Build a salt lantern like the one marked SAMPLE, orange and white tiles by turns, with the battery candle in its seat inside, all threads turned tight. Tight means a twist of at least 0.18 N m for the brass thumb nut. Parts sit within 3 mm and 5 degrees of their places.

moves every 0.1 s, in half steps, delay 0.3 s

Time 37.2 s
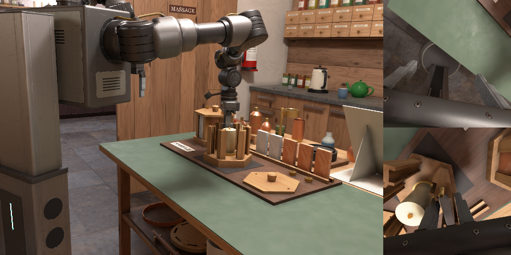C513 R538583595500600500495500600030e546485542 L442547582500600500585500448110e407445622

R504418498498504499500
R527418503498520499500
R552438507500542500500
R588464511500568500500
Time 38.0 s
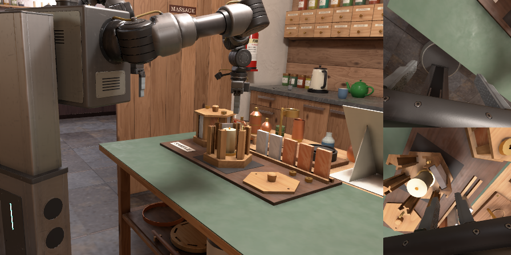C513 R551563597500600500528500596030e546475538 L442547582500600500585500448110e407445622

R583560510499564497500
R550560508499540497500
R523548505
R504526500501504498500
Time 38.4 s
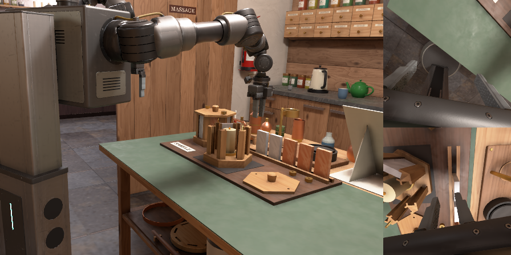C513 R572569599499600500576501565030e542483547 L442547582500600500585500448110e407445622

R501510498
hold
hold
R499500502
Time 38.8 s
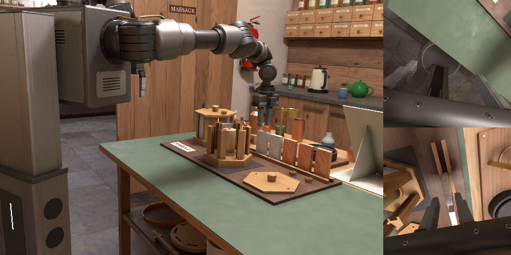C513 R577577600500600500584500555030e539493553 L442547582500600500585500447110e407445622

R499510502
R500526500
R498544499
R500558500
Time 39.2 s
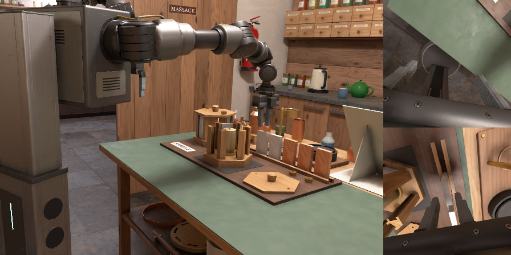C513 R577577600500600500584500555030e540493553 L442547582500600500585500448110e407445622

R502556501
R500544500
R500526500500500500470
R500514500
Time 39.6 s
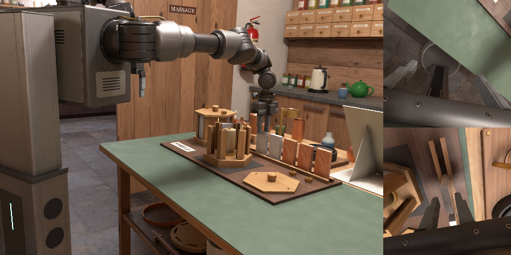C513 R577586600500600500584500555030e539498554 L442547582500600500585500448110e407445622

R500508500
hold
hold
hold
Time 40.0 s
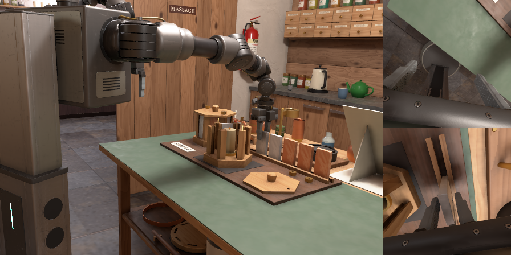C513 R577591600500600500584500555030e537503555 L442547582500600500585500448110e407445622

hold
hold
hold
R500484500
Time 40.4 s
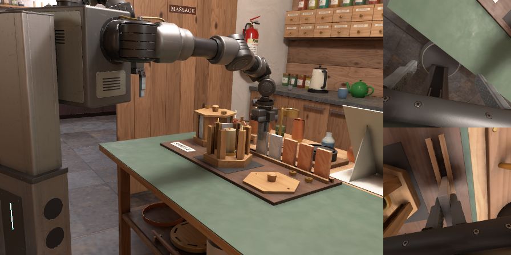C513 R577592600500600500584500555014e537504556 L442547582500600500585500448110e407445622

R498464499
R500430500
R495402497
R482380491e523404460
R463376479
R442384468e530398422
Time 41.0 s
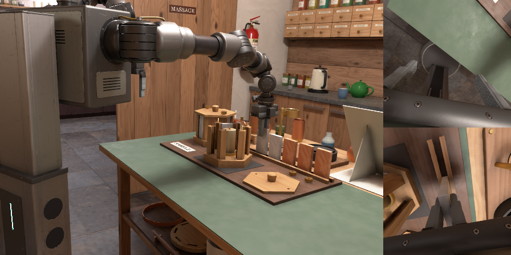C513 R577586600500600500584500555014e539499554 L442547582500600500585500448110e407445622

R424398456e525400416
R406414447e518406412
R394432440e512422418
R386446437e509442425
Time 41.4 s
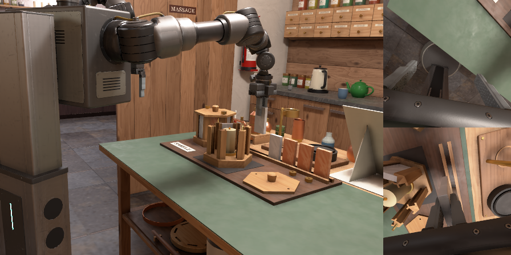C513 R571563597500600500584500555014e544481543 L442547582500600500585500448110e407445622

R384458436e501446434
R383476435e498456447
R387492436
R406512447
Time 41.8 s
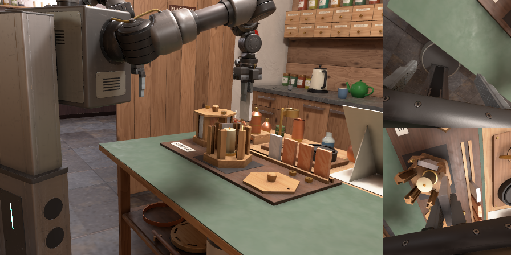C513 R552549586501600501584499555014e547465527 L442547582500600500585500448110e407445622

R430528461
R460536477
R482532491
R494518498
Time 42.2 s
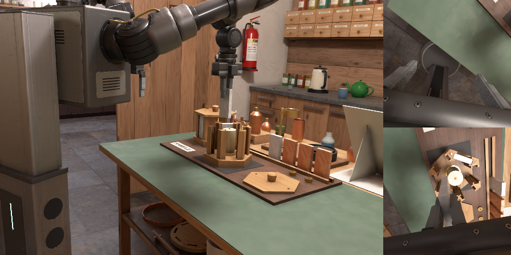C513 R532546575501600501584499555014e548459518 L442547582500600500585500448110e407445622

hold
hold
hold
hold
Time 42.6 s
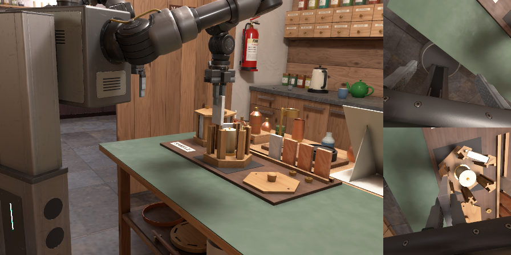C513 R527552572500600500584500555014e549462518 L442547582500600500585500448110e407445622

R502506501
R502512501
R500516500
R498514499
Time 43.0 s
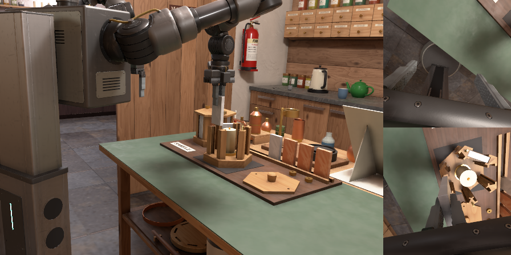C513 R526552571500600500584500555014e549463518 L442547582500600500585500448110e407445622

R498514499
R498516499
R499524502
R499536502
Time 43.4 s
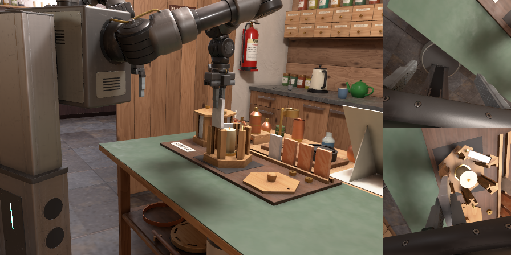C513 R527555572500600500584500555014e549464519 L442547582500600500585500448110e407445622

R500554500e504526517
R500570500
R498580499
R498582499
